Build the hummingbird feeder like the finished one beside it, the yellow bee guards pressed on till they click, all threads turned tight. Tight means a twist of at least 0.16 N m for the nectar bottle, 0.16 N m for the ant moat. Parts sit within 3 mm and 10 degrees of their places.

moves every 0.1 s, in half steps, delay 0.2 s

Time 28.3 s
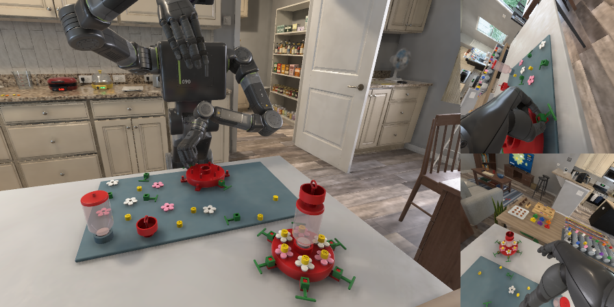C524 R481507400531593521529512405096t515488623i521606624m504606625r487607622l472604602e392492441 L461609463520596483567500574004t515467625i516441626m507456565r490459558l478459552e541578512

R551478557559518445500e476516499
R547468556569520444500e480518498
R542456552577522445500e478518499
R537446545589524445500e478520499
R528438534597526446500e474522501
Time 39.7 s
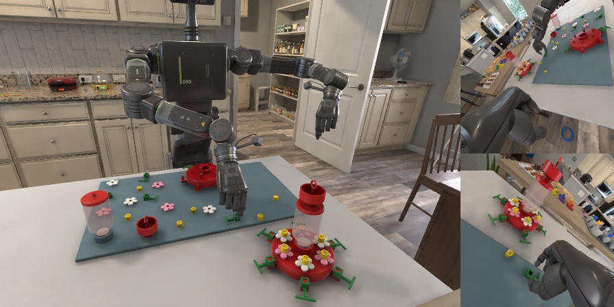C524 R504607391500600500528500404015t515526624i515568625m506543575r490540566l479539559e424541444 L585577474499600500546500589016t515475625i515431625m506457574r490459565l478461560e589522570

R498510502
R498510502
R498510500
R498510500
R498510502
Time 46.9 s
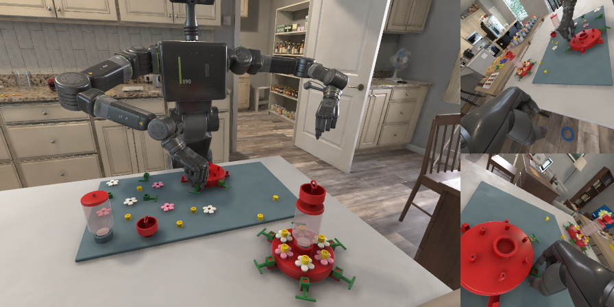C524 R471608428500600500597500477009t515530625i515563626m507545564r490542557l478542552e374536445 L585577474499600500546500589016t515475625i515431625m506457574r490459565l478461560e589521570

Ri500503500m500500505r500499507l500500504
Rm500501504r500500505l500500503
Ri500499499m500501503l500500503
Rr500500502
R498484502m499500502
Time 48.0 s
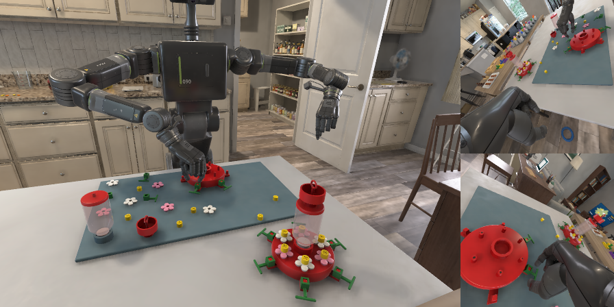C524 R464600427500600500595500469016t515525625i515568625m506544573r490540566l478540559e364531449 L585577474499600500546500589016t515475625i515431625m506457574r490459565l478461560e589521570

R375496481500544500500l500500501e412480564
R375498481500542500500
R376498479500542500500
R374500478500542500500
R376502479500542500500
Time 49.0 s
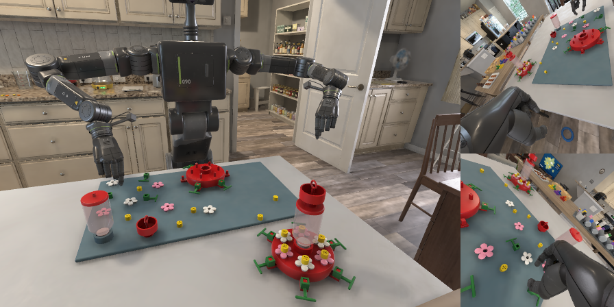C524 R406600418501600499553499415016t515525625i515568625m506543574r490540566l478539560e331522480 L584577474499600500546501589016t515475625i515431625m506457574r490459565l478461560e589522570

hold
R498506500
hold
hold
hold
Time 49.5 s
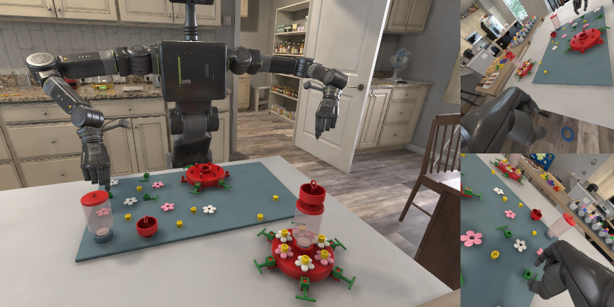C524 R401604417500600499549499413016t515525625i515568625m506543574r490540566l478539560e331523480 L584577474500600500546500589016t515475625i515431625m506457574r490459565l478461560e589522570

hold
hold
R502500498
hold
R502500498
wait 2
R500500498
R500510498
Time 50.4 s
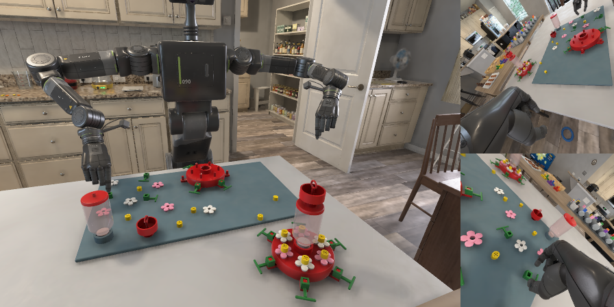C524 R401604417500600499549499413016t515525625i515568625m506543574r490540566l478539560e331523480 L584577474500600500546500589016t515475625i515431625m506457574r490459565l478461560e589522570

R500522500500502500500
R500530500
R500530500
R498524498
R498516500
R500508500
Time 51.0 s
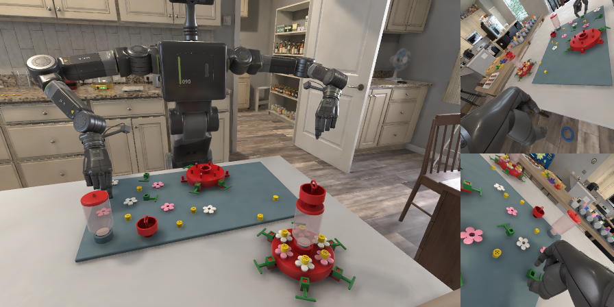C524 R401610416500600499549499413016t515525625i515568625m506543574r490540566l478539560e332525478 L584577474500600500546500589016t515475625i515431625m506457574r490459565l478461560e589522570

hold
hold
hold
Rt500506500i500496500
hold
Rt500506500i500496500
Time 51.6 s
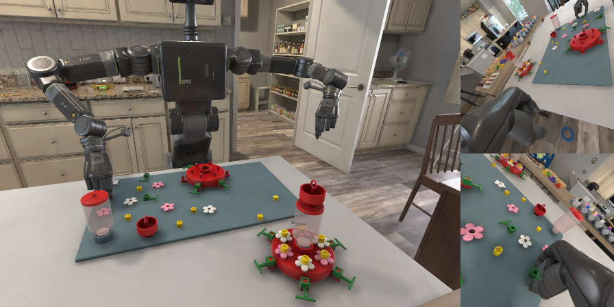C524 R401611417500600499549499413014t515526625i515568625m506543574r490540566l478539560e333526478 L584577474500600500546500589016t515475625i515431625m506457574r490459565l478461560e589522570

Rt500505500i500496500
Rt500505500i501496500
Rt500505500i501495500
Rt500501500i500499500
Rt500505498i500495498m500500499r500500499l501500499
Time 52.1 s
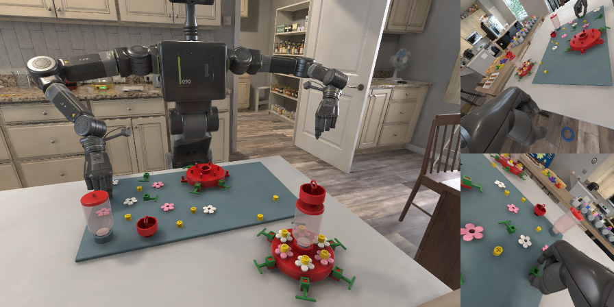C524 R401611416500600499549499413004t515534625i516562626m506544574r490540566l478539560e333526478 L584577474500600500546500589016t515475625i515431625m506457574r490459565l478461560e589522570

Rt501507497i501493497m500500497r500500497l501500497
Rt501509497i501492498
R502492500m500500497r500500497l501500497
R506476503t501508498m500500497r500500497l500500498
R523464509500502500500m500500497l500500498
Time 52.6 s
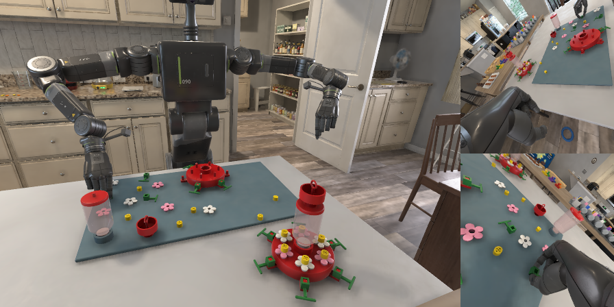C524 R402611417500600499549499413003t515535624i516561625m506544571r490540563l479540557e333526478 L584577474500600500546500589016t515475625i515431625m506457574r490459565l478461560e589522570

R549462524500506500500m500500497r500500497l500500498e508496487
R576468538500510500500
R595474546500512500500m500500497r500501498l500501498
R605482549500512500500
R609484550500512500500
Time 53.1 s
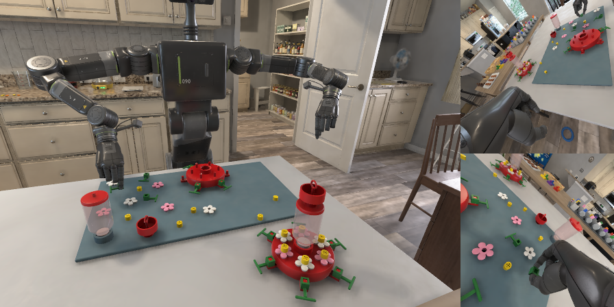C524 R414603423500600499544499410003t515535624i515561625m506544567r490540559l478540554e335527474 L584577474500600500546500589016t515475625i515431625m506457574r490459565l478461560e589521570

R608486552502512500500m500501498r500501499l500501499e571544430
R606486551500512500500e585544428
R605488551500512500500e597548431
R603492551500512500500e606552439
R589500543500510500500e603548452
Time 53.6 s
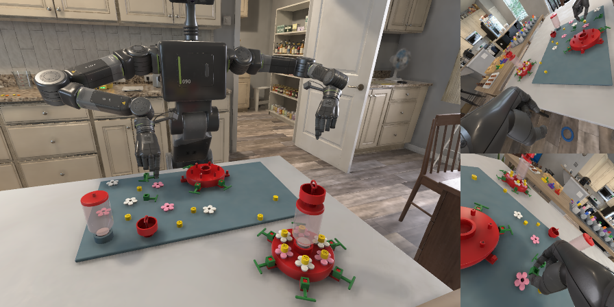C524 R441600435500600499534499406004t515535624i515561625m506545564r490541558l478541552e354538457 L584577474500600500546500589016t515475625i515431625m506457574r490459565l478461560e589521570

R572508535500508500500
R545514524
R521514511
R504512502
hold
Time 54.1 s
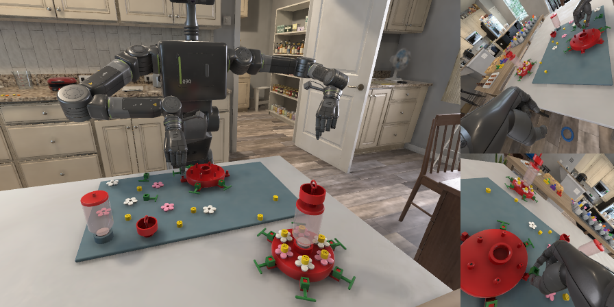C524 R457602443500600499529499404004t515535624i515561625m506545564r490541558l478541552e371547450 L585577474499600500546500589016t515475625i515431625m506457574r490459565l478461560e589521570

hold
R498500500
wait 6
R496498500
hold
hold
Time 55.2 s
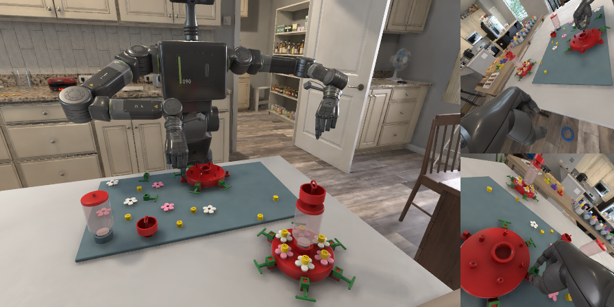C524 R456603443500600499529499404004t515535624i515561625m506545564r490541558l478541552e371547451 L585577474499600500546501589016t515475625i515431625m506457574r490459565l478461560e589521570

hold
R498500502
R496502503500496500500
R494506503500494500500
R494506501
R496506500
R500506500
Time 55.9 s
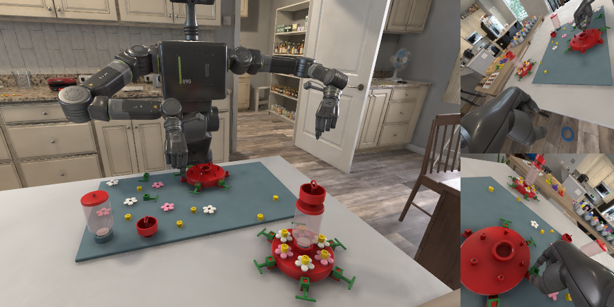C524 R456604443500600499531499405004t515535624i515561625m506545564r490541558l478541552e370547451 L585577474499600500546501589016t515475625i515431625m506457574r490459565l478461560e589521570

R500508500
R500506500
R498508500
R498510500
R498512500
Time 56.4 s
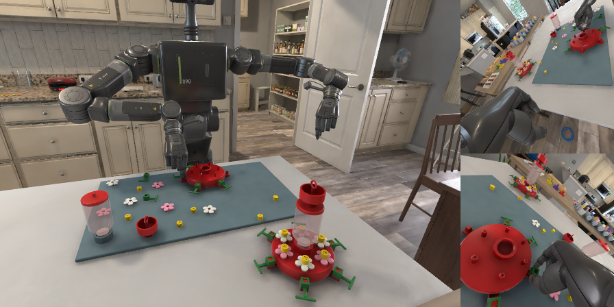C524 R456605443500600499532499405004t515535624i515561625m506545564r490541558l478541552e370548452 L585577474499600500546501589016t515475625i515431625m506457574r490459565l478461560e589521570

R498510500
R498512500
R498512500
R498510500
R498498500
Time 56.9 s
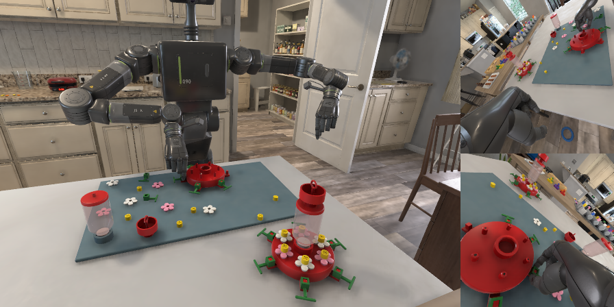C524 R456608443500600499531499405004t515535624i515561625m506545564r490541558l478541552e370550452 L585577474499600500546501589016t515475625i515431625m506457574r490459565l478461560e589521570

hold
hold
hold
hold
hold
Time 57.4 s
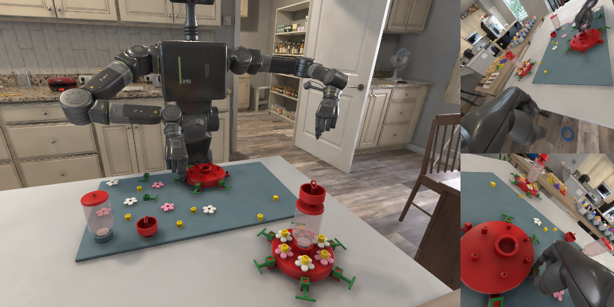C524 R456608443500600499531499405004t515535624i515561625m506545564r490541558l478541552e370550452 L585577474499600500546501589016t515475625i515431625m506457574r490459565l478461560e589521570

Rt501505499i501495499r500501500
Rt500501500i500498500r500501500
Rt500499500i500501500r500499500
Rt500499500i500501500r500499500
Rt500498500i500502500
Rt500498500i499503500
Rt500493500i499506500m500500502r500500502l500499501
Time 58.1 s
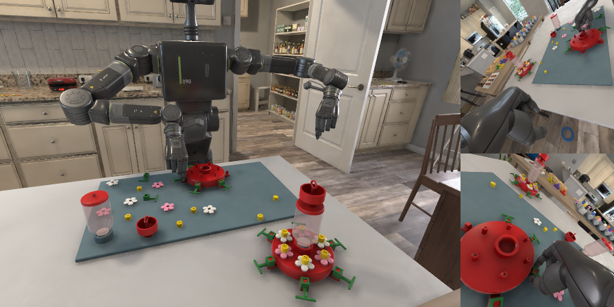C524 R456608443500600499532499405007t515533625i515563626m506545564r490541558l478541552e370550452 L585577474499600500546501589016t515475625i515431625m506457574r490459565l478461560e589521570

Ri500504500m500501504
Rm500499506r500499506l501498503
Rm500500504l501498503
Rr500500504l501499505
Rm500500502r500500502l500500504
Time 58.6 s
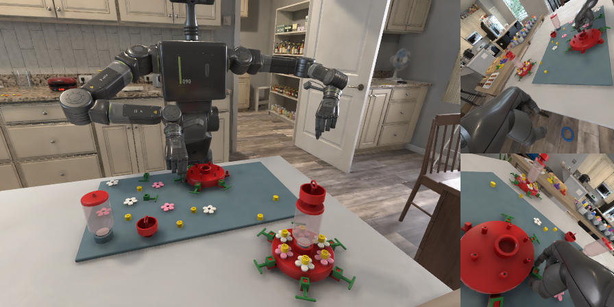C524 R456608443500600499531499405016t515526625i515568626m506544570r490540563l479539555e370550452 L585577474499600500546501589016t515475625i515431625m506457574r490459565l478461560e589521570

R498494500m500500502r500500502
R498478500m500500502
R493462495500502500500m500500502
R479452477500506500500
R461456455500510500500
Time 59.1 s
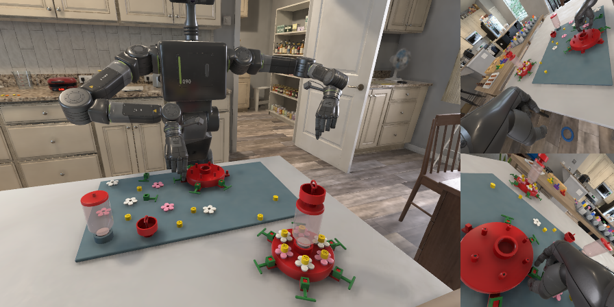C524 R456605443500600499531499405016t515526625i515568626m507545572r490540566l478539559e370548452 L585577474499600500546500589016t515475625i515431625m506457574r490459565l478461560e589521570

R442470434502516500500m500499501
R431484421502518500500e444460515
R426494416500520500500m500499501e447464520
R429498419500518500500e453472520
R436506428500516500500e463480520
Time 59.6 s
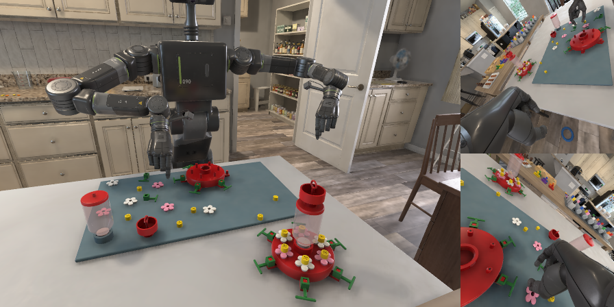C524 R443599428500600500519500402015t515526625i515568626m507543574r490540566l478539559e359540454 L584577474499600500546500589016t515475625i515431625m506457574r490459565l478461560e589521570

R447514441500514500500e474488515
R464522461
R480526479500504500500
R493520493
hold
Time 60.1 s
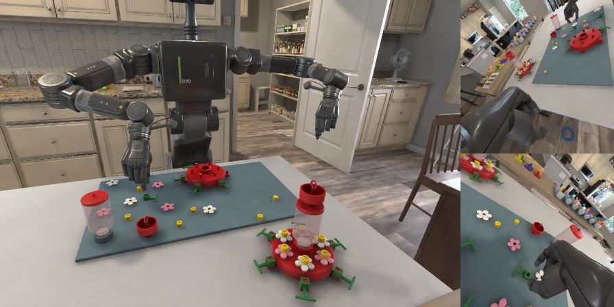C524 R432603415500600500510501401015t515526625i515568626m507543574r490540566l478539559e353538458 L585577474499600500546500589016t515475625i515431625m506457574r490459565l478461560e589521570

hold
hold
R500512502
R502524502500502500500
R502534502
R500534500
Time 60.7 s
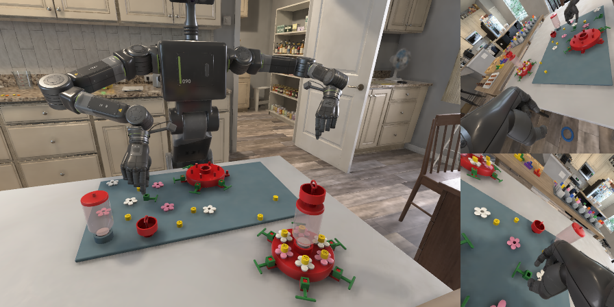C524 R432605415500600500510500400015t515526625i515568626m507543574r490540566l478539559e354539458 L585577474499600500546500589016t515475625i515431625m506457574r490459565l478461560e589521570

R500526500
R498516500
R498506500
R498502500
hold
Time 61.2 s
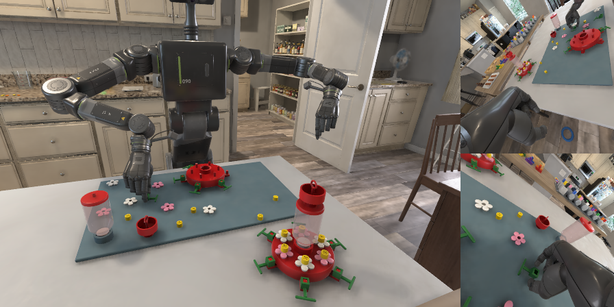C524 R432612415500600500509500400015t515526625i515568626m507543574r490540566l478539559e355542458 L585577474499600500546500589016t515475625i515431625m506457574r490459565l478461560e589521570

hold
Rt500506500i500494500
hold
Rt500506500i500493500
Rt500505500i501492500
Rt500505500i501492500
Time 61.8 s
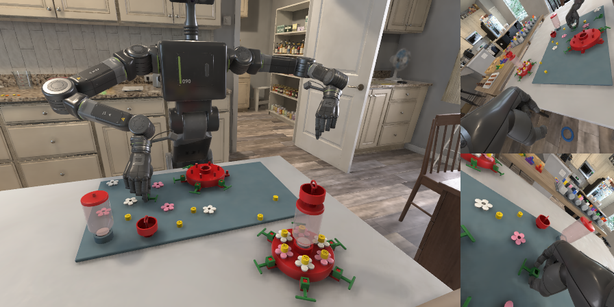C524 R432612415500600500509500400007t515531625i515563626m507543574r490540566l478539559e355542458 L585577474499600500546500589016t515475625i515431625m506457574r490459565l478461560e589521570

Rt500501500i501494499
Rt500505498i501492497m500500499
Rt501508497i502490496m500500497r500500497l501500497
R498492502t501510497i501492497
R500476502500498500500t501509498m500500497r500500497
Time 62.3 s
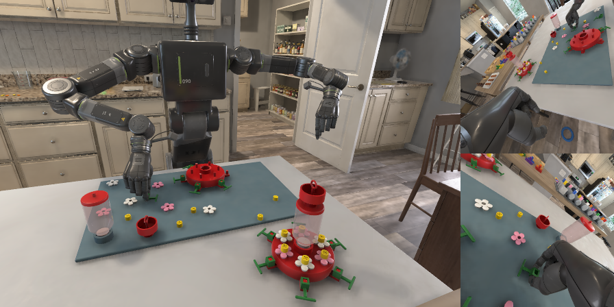C524 R432612415500600500509500400004t515532625i516559626m507543573r490540565l479539558e355542458 L585577474499600500546500589016t515475625i515431625m506457574r490459565l478461560e589521570

R509458511500488500500t501508498m500500497r500500497l500500498
R525446527500474498500m500500497l500500498
R544446550500462498500m500500497r500500497l500501498e495474493
R560452568500454500500
R569464579500450500500m500500497r499501498l500501498
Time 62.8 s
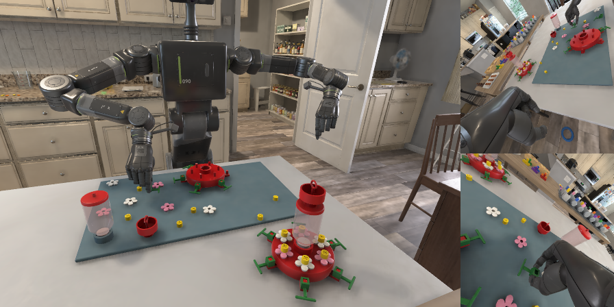C524 R436602420500600500523500403004t515533625i516559626m507544568r491540560l479540554e353538458 L585577474499600500546500589016t515475625i515431625m506457574r490459565l478461560e589521570

R574474584500448500500
R576478586500446500500
R574480586500446500500m500501499r500501499l500501499e542502473
R574480586502448498500e550498470
R574482586502448498500
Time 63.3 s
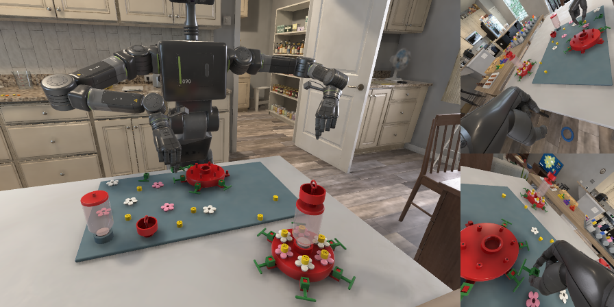C524 R454596440499600500562500422004t515533625i516559626m507544565r490541558l478541552e360538453 L585577474499600500546500589016t515475625i515431625m506457574r490459565l478461560e589521570

R576484586502448500500
R576488586500448500500
R573500582500450500500
R567518577500450498500
R551538561502458498500e556518489
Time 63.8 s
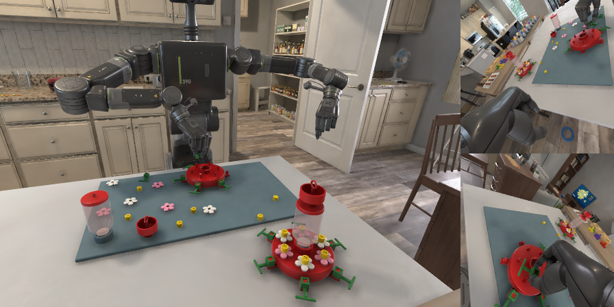C524 R473593461499600500590501456004t515533625i516559626m507545565r490542558l478541552e376540446 L585577474499600500546500589016t515475625i515431625m506457574r490459565l478461560e589521570

R530548538502468498500
R512544518500482500500
R503530506
R500514500500498498500
R498506498
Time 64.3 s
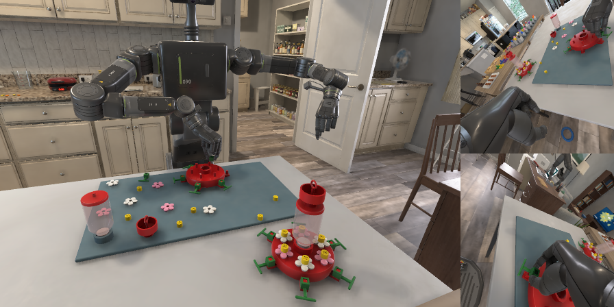C524 R481602470499600500598501478004t515533625i516559626m507545565r490542558l478541552e385544445 L585577474499600500546500589016t515475625i515431625m506457574r490459565l478461560e589522570

hold
hold
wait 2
R498500502500502500500
R498502502500504500500
R498504502500504500500
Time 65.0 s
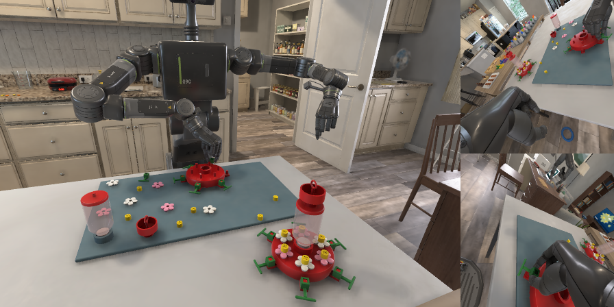C524 R481603470500600500597500478004t515533625i516559626m507545565r490542558l478541552e384545445 L585577474499600500546500589016t515475625i515431625m506457574r490459565l478461560e589522570

R498506500
R498506500
R498508500
R498506500
R498506500
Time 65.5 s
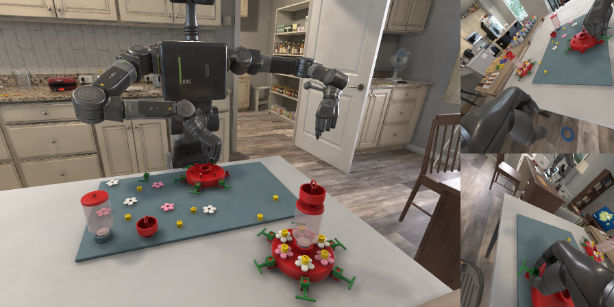C524 R481605470500600500597500476004t515533625i516559626m507545565r490542558l478541552e384547446 L585577474499600500546500589016t515475625i515431625m506457574r490459565l478461560e589522570

R498508500
R498510500
R498512500
R498510500
R498512500
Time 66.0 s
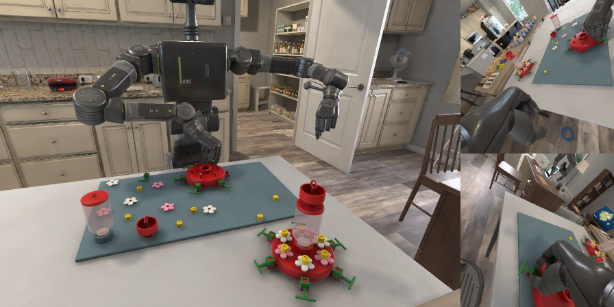C524 R481608470500600500597500476004t515533625i516559626m507545565r490542558l478541552e384548446 L585577474499600500546500589016t515475625i515431625m506457574r490459565l478461560e589522570

R498510500
R498508500
R498498500
hold
hold
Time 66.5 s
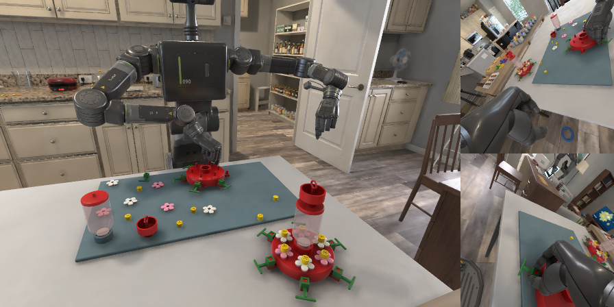C524 R481609470500600500597500476004t515533625i516559626m507545565r490542558l478541552e384549447 L585577474499600500546501589016t515475625i515431625m506457574r490459565l478461560e589522570

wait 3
Rt501505499i501496499
Rt500501500i500499500
Rt500499500i500501500
Rt500498500i500501500
Rt500498500i500502500
Rt500497500i499503500
R498498500t500493500i499508500m500500502r500500502l500499502
Rt500495499i499507499r500498503l501498503
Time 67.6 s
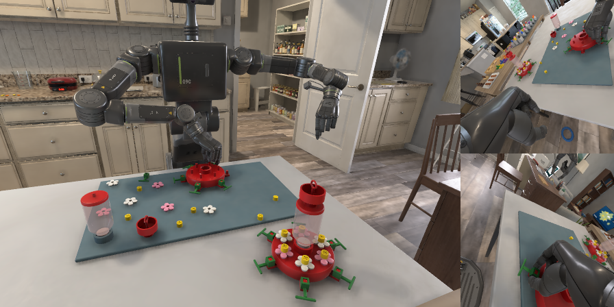C524 R481609470500600500597500476009t515530625i516562626m507545565r490542558l478541552e384549447 L585577474499600500546500589016t515475625i515431625m506457574r490459565l478461560e589522570

Rm500498505r500499506l500499502
Rm500498505l501498503
R498490500m499500502r500500504l501498503
R498470500t500501500m499500502
R484454496i500499500m500500502r500500502l500500502
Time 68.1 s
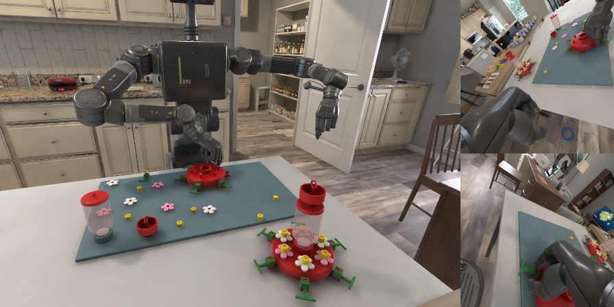C524 R481609470500600500597500476016t515525624i515569625m507543570r490540564l479538556e384549447 L585577474499600500546500589016t515475625i515431625m506457574r490459565l478461560e589522570

R455452486500496500500m500500502
R422462476500494500500m500500502
R399474469500492500500m500500502l500501501
R389486466500492500500m500501502e383436536
R387494466500490500500e385436548
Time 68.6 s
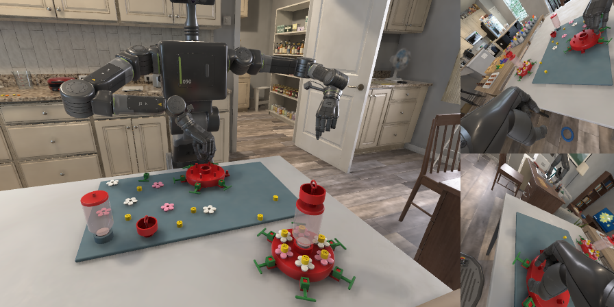C524 R469599466500600500598500479015t515526624i515569625m506543573r490540566l479538559e370539448 L585577474499600500546501589016t515475625i515431625m506457574r490459565l478461560e589522570

R390496464500490500500l500500501
R389496466502490500500
R389496466500490500500
R387500466500490500500
R391504466500490500500
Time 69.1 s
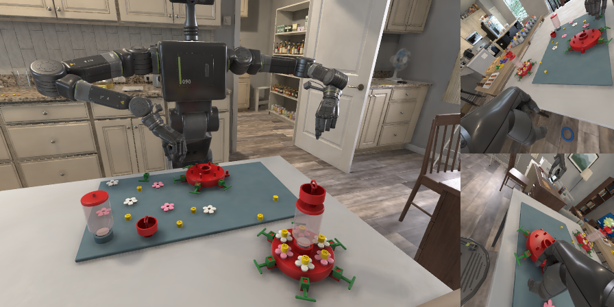C524 R442598458500600500599500487016t515526624i515569625m506544574r490540566l478539560e344525463 L585577474499600500546501589016t515475625i515431625m506457574r490459565l478461560e589522570

R403508468500492500500
R425514475500494500500
R454524484500496502500
R477526493
R492518497
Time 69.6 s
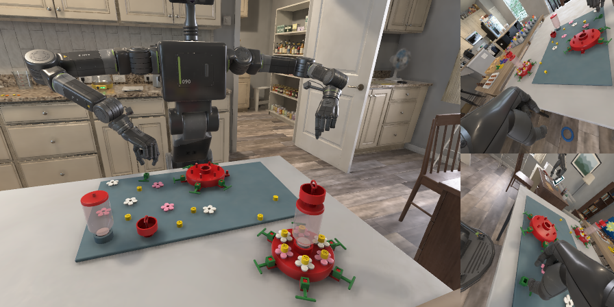C524 R421601451501600500600499492016t515526624i515569625m506544574r490540566l478539560e332520478 L584577474500600500546501589016t515475625i515431625m506457574r490459565l478461560e589522570

hold
hold
hold
R500512500500498500500
R502526500500496500500
R502536500
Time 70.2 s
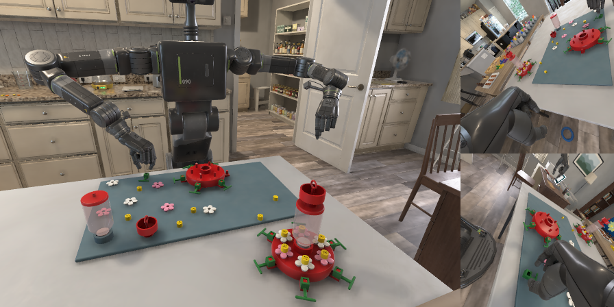C524 R420603451500600500600500493016t515526624i515569625m506544574r490540566l478539560e332521477 L584577474500600500546500589016t515475625i515431625m506457574r490459565l478461560e589521570

R500534498500498500500
R500526500
R500516500
R500508500
hold
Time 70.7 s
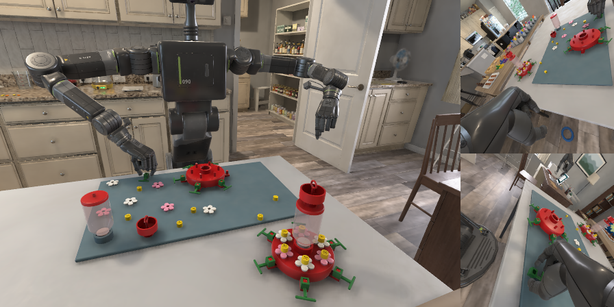C524 R420611451500600500600500495016t515526624i515569625m506544574r490540566l478539560e334523474 L584577474500600500546500589016t515475625i515431625m506457574r490459565l478461560e589522570

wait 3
Rt500501500i500498500
Rt500503500i500495500
hold
Rt500503500i500495500
Rt500503500i501495500
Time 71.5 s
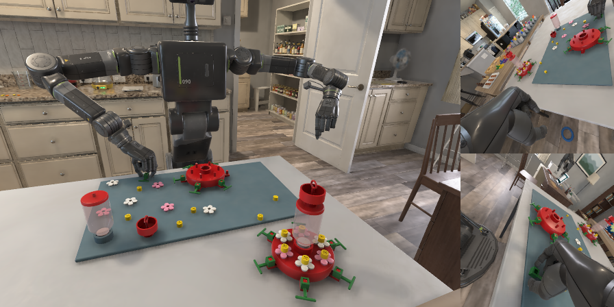C524 R420612451500600500600500495012t515527624i515566625m506544574r490540566l478539560e334523474 L584577474500600500546500589016t515475625i515431625m506457574r490459565l478461560e589522570

Ri501495500
Rt500503500i501495500
Rt500503500i500495500
Rt500501500i500498499
Rt501505499i501494498m500500498r500500498l501500498
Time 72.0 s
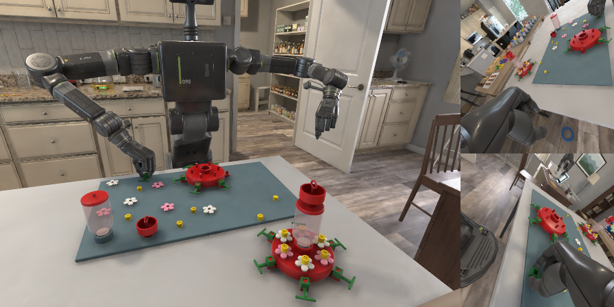C524 R420612451500600500600500495006t515531624i516559626m506544574r490540566l478539560e334523474 L584577474500600500546500589016t515475625i515431625m506457574r490459565l478461560e589522570

R500498500500498500500t500506498i501494497m500500497r500500497
R500484500500496500500t500508498i501493498m500500497r500500497l501500497
R506468499500492500500m500500497r500500497
R522454499500476500500m500500497r500500497l500500497e510486483
R546448502500458500500m500500497r500500497
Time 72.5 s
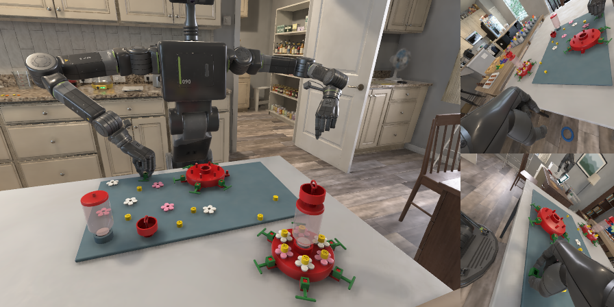C524 R420610451500600500600500497005t515531624i516558625m506544571r490540563l479539557e334523475 L584577474500600500546500589016t515475625i515431625m506457574r490459565l478461560e589522570

R572450503502440500500t501507498m500500497r500500497l500501498
R592460505502432500500
R602470505502428500500m500500497r500501498l500501498
R606476505500430500500e619510404
R606480505500430498500e628508413
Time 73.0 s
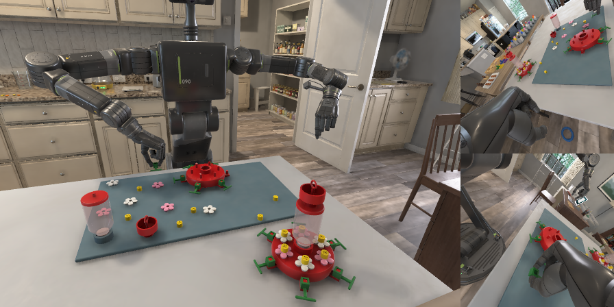C524 R435599452500600500593500538005t515532624i516558625m507544567r490540559l479540554e348523458 L584577474500600500546500589016t515475625i515431625m506457574r490459565l478461560e589521570

R604482507500430498500m500500499r499501499l500501499e638508424
R604484507500428500500e645512437
R604482507500430500500e653508450
R606484507500430500500
R604484505500430498500
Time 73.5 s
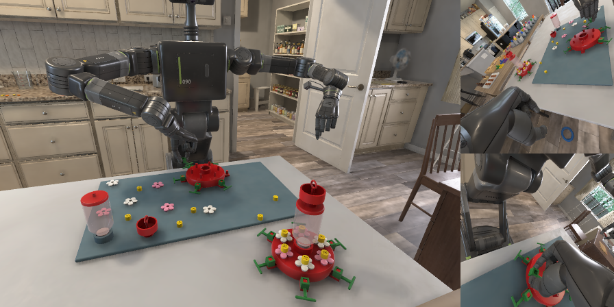C524 R461595453500600500555500584005t515532624i516558625m507544565r490542557l478541552e382525440 L585577474500600500546500589016t515475625i515431625m506457574r490459565l478461560e589521570

R604490507498430498500
R602500507498430500500e670508513
R592518507498432500500e662512528
R576534505500440500500e642520540
R550544506500454500500
